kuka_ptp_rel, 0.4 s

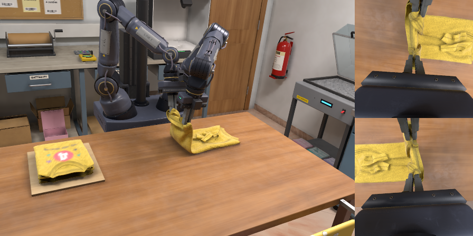R joints -68 23 -25 113 -31 49 57, 381 -11 141, 38 -7 -92, 5 -99 10, 4. L joints -17 45 18 71 -21 80 -138, 491 -7 139, -13 -10 -99, -5 99 -10, 7. Torso joints 502. Base. Camera 1470 -568 672, -80 43 -42, 44 90 7

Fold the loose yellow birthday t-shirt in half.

R: PTP_REL {A1 -2.35, A2 4.36, A3 1.83, A4 -7.11, A5 1.68, A6 6.95, A7 1.14}
R: GRIP(5.7)
L: PTP_REL {A1 4.59, A2 -4.69, A3 1.18, A4 2.76, A5 1.96, A6 -0.18, A7 -4.09}
L: GRIP(5.2)
